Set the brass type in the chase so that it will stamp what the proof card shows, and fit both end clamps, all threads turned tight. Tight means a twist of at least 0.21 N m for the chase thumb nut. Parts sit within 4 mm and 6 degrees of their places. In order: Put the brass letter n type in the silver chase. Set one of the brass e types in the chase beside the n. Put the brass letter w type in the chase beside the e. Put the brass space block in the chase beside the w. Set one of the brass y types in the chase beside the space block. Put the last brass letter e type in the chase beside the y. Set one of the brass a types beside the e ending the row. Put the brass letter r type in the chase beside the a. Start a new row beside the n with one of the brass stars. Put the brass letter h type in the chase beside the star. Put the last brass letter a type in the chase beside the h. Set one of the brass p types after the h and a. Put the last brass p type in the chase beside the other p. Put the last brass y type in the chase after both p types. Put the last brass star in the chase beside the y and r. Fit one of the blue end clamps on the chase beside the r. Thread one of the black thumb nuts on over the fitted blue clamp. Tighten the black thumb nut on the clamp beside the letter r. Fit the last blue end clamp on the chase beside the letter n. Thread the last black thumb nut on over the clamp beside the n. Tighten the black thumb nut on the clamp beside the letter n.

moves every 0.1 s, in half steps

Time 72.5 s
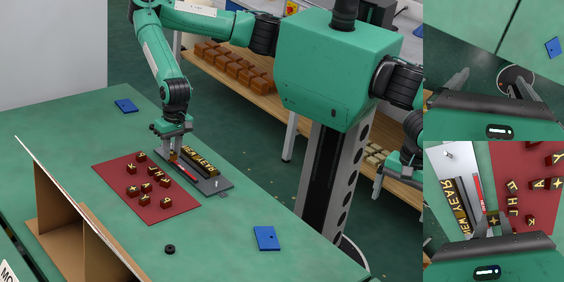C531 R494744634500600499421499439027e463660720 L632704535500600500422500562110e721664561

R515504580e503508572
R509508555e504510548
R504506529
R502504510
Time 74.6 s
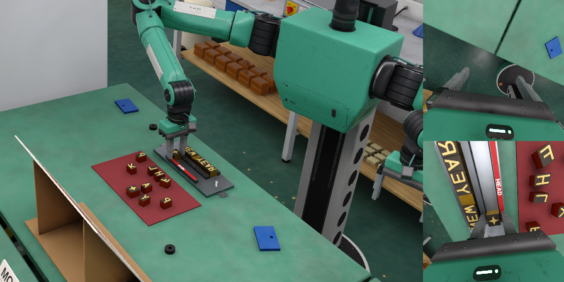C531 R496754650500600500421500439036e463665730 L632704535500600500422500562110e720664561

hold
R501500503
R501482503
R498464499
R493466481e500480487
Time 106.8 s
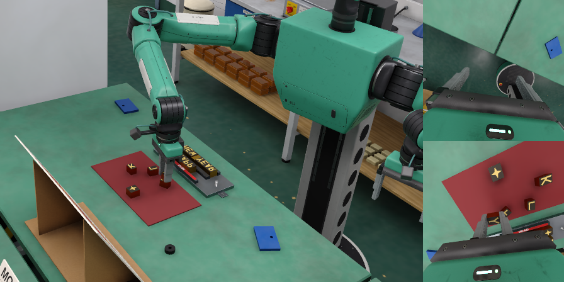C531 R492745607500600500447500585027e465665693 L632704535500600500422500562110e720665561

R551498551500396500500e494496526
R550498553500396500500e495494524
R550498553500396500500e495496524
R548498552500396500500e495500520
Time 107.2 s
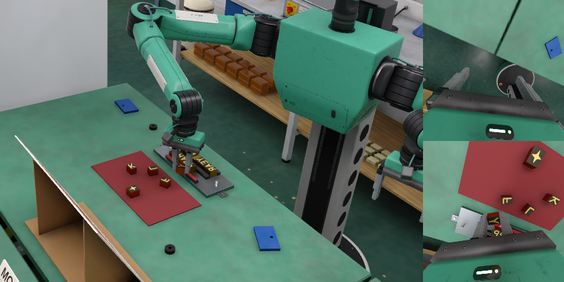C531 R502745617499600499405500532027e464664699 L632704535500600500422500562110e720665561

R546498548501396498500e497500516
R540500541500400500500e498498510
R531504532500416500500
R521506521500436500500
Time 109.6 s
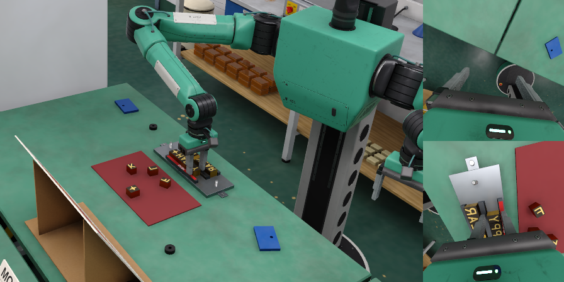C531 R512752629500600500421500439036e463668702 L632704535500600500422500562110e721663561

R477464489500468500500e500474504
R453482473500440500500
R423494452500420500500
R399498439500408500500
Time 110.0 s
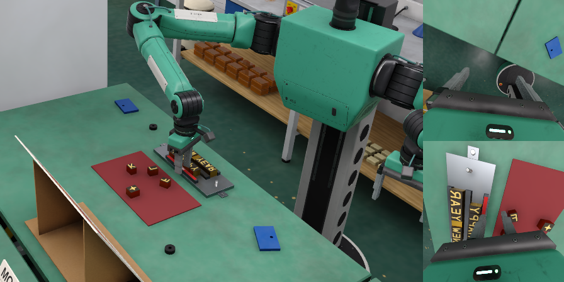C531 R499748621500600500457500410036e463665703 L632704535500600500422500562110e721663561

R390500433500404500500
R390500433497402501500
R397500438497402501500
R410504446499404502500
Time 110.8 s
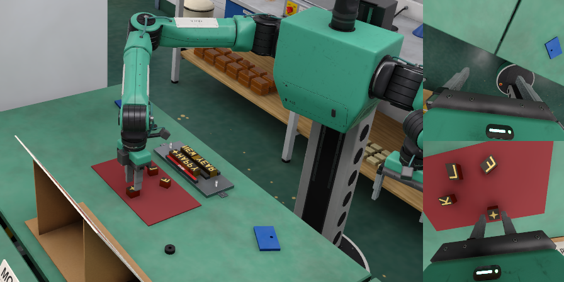C531 R468750601501600500561499421036e465670692 L632704535500600500422500562110e721664561

R499502502
R501502503
hold
hold
hold
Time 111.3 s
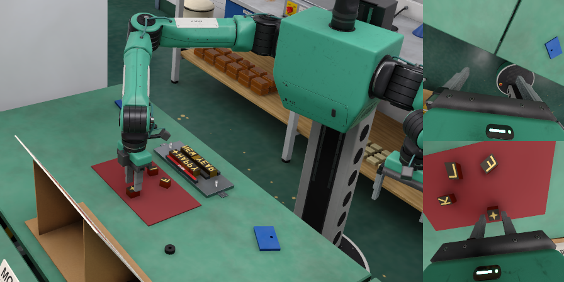C531 R468751601500600500561500421036e465670691 L632704535500600500422500562110e721664561

R501514503
R503528504
R503528504
R501514503500500500464
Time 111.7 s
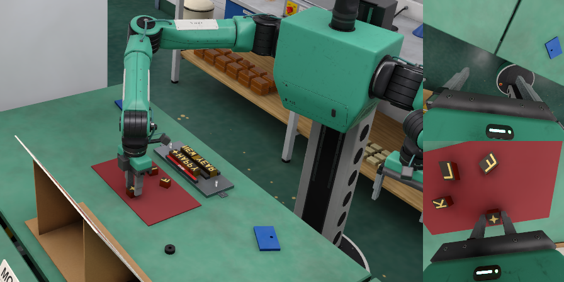C531 R469755601500600500561500421036e466672691 L632704535500600500422500562110e721664561

hold
R501500503
hold
R501494503
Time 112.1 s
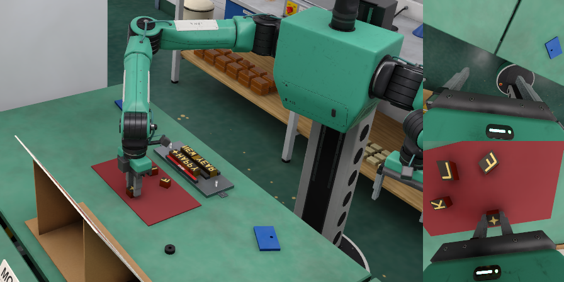C531 R469756601500600500561500421027e466673690 L632704535500600500422500562110e721664561

R501470503
R505446504500504500500
R524444514500530500500
R552458525500560500500e498472514
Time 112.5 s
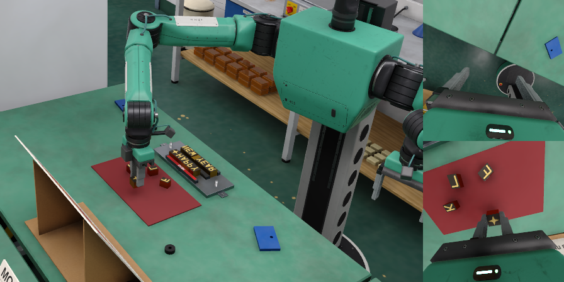C531 R472747603500600500548500412027e465669693 L632704535500600500422500562110e721664561

R586474538500580500500e497474521
R609486550500590500500e496484522
R619494557501596498500e498490514
R617496556501596498500e499490506
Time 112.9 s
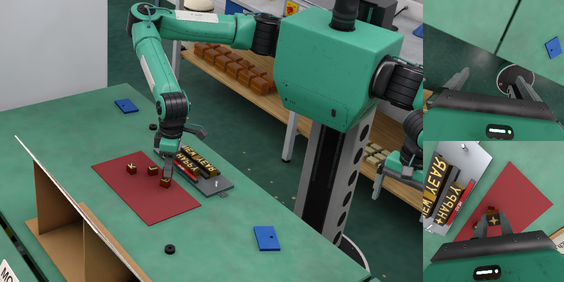C531 R495745613499600500483500402027e464664697 L632704535500600500422500562110e721664561

R608498551501594498500e502492496
R602500546501594498500e503494488
R580504536501582498500
R554508526501562498500
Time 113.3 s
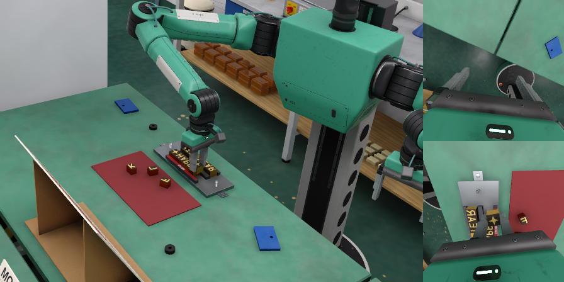C531 R515745622499600500427500431027e465663696 L632704535500600500422500562110e720664561

R528508516499536497500
R508504506
R499502502500502500500
R499500502
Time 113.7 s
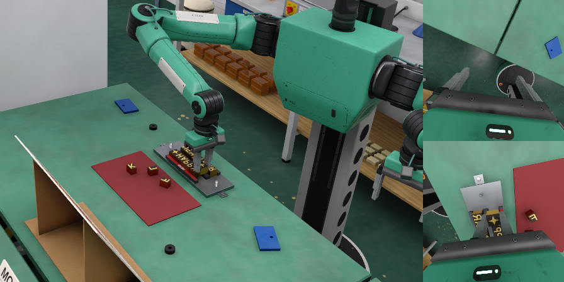C531 R517747623500600500421500439027e465664695 L632704535500600500422500562110e720664561

hold
hold
hold
R498516504
R497532505
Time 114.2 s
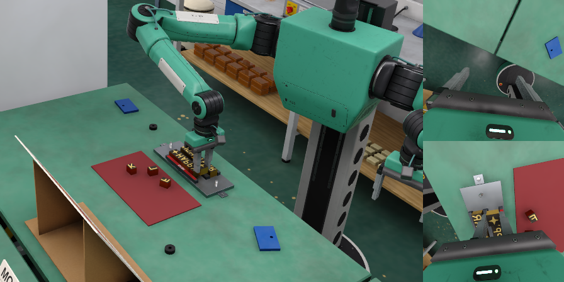C531 R517748623500600500421500439027e465665695 L632704535500600500422500562110e720664561

R497532507
R496522509
R497514507
R499508506
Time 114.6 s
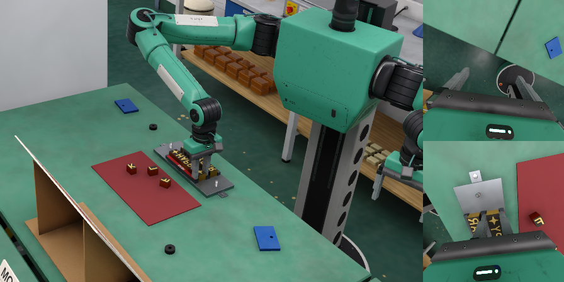C531 R516754624500600500421500439027e464668696 L632704535500600500422500562110e720664561

R498504504
R497504505500500500510
R497504505500500500507
hold
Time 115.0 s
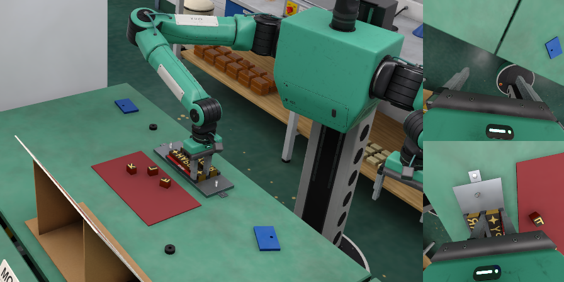C531 R515754624500600500421499439036e464668696 L632704535500600500422500562110e720664561

hold
R500500504
R500482504e504486497
R503462499500498500500
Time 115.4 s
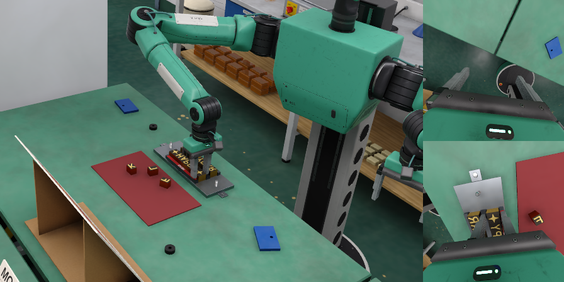C531 R515752625500600500421500439034e464667696 L632705535500600500422500562110e720665561

R518460482500486500500
R535472459500474500540
R555482431500464500540
R571486410500458500540
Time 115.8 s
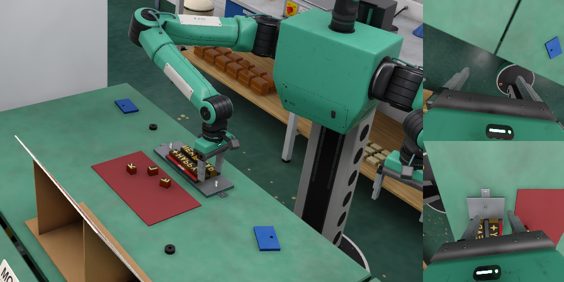C531 R525746613500600500436500423075e468664686 L632704535500600500422500562110e720665561

R579490403500456500540e549496382
R581492403498456499525
R581494403498456499500
R579500404498456499500
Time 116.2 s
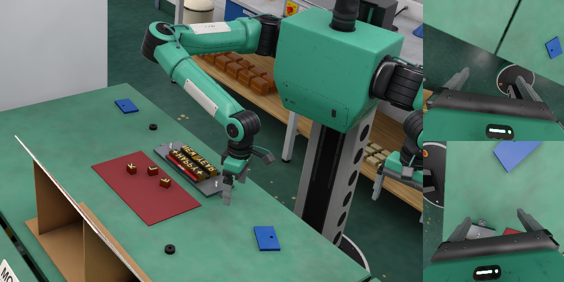C531 R542745591500600501464501407108e480664661 L632704535500600500422500562110e720664561

R578502402498456499500
R576506405498456499500
R571516412497458501500
R564526422497458501500
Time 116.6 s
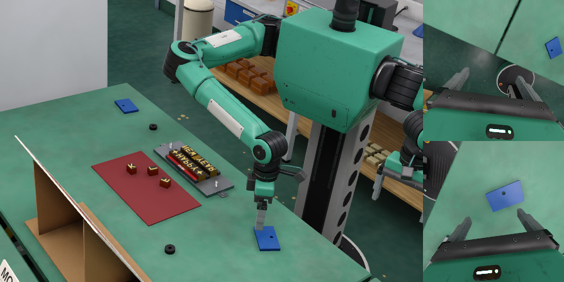C531 R558748571500600501496501400108e497669641 L632704535500600500422500562110e720664561

R548526441498464499500
R530518461498474499500
R513510482497486501500
R504506497
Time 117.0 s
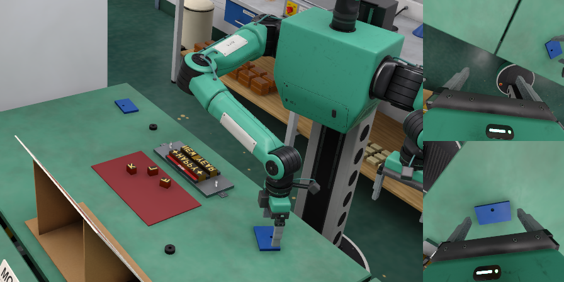C531 R565752563500600500513500401108e507674634 L632704535500600500422500562110e720664561

hold
R496502503
hold
hold
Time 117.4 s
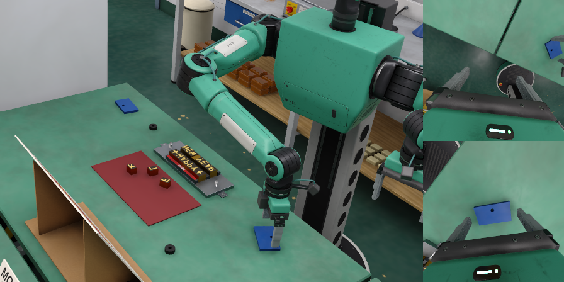C531 R564752563500600500513500401108e507674634 L632704535500600500422500562110e720664561

hold
R497524505
R496546505
R496538505
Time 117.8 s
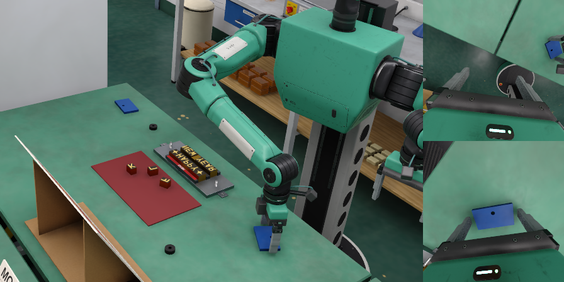C531 R564759564500600500513500401108e507677634 L632704535500600500422500562110e720664561

R499516502498500499460
R499504502498500499460
R499504502498500499460
R499504502498500499490
R499500502498500499490
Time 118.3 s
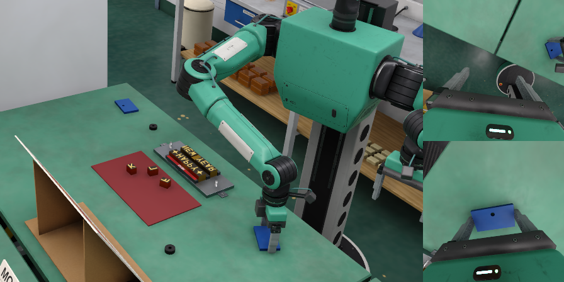C531 R564759564500600500513500401092e507679634 L632704535500600500422500562110e720664561

R499480502498500499490e501482498
R497456505498502499500e495468502
R484442524500516500500e475464515
R470444550500532500500
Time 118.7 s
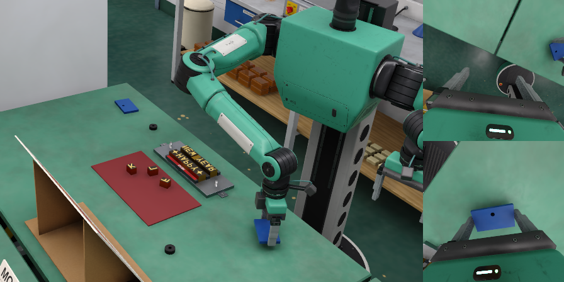C531 R563754564500600500511500401092e505673636 L632704535500600500422500562110e720664561

R449460580500544500500
R435478600500550500500
R428492610503552499500
R427496612503552499500
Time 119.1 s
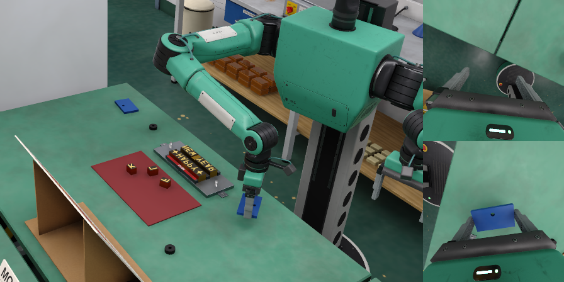C531 R549747585500600499473499404092e488667651 L632704535500600500422500562110e720664561

R429500612503552499500
R430500611502552501500e435484600
R434500602502552501500e445486598
R441500592502552501500e454496591
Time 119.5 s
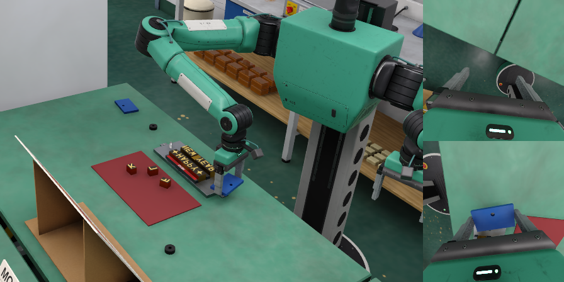C531 R534747608500600499438499422092e473664672 L632704535500600500422500562110e720664561

R456504570502544501500e469500570
R471508548503532499500e479502550
R484508524500516500500
R494504508500506500500
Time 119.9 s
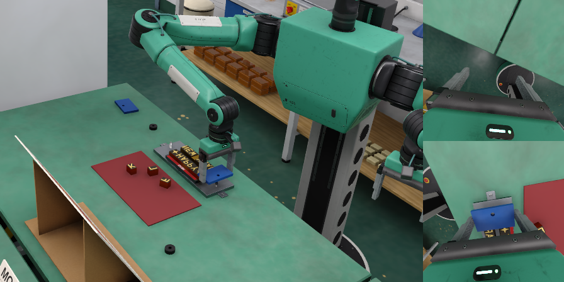C531 R527749618500600499421500439092e468664684 L632704535500600500422500562110e720664561

R500504504
hold
hold
hold
hold
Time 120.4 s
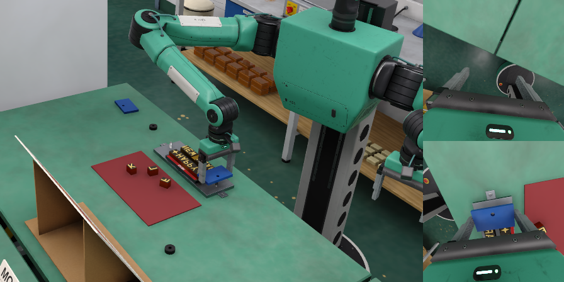C531 R527749618500600500420500439092e468665684 L632704535500600500422500562110e720664561

R499502502
R498504504
R498504504
hold
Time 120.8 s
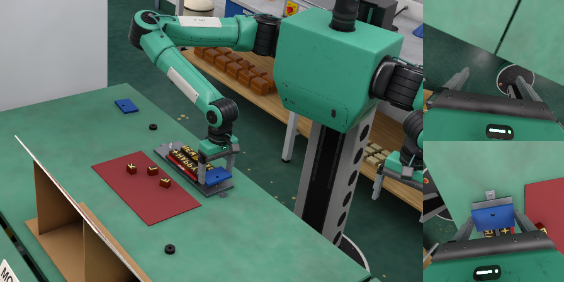C531 R527750618500600500420500439092e468665684 L632704535500600500422500562110e720664561

hold
R501498503
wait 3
R499502502
R499504502
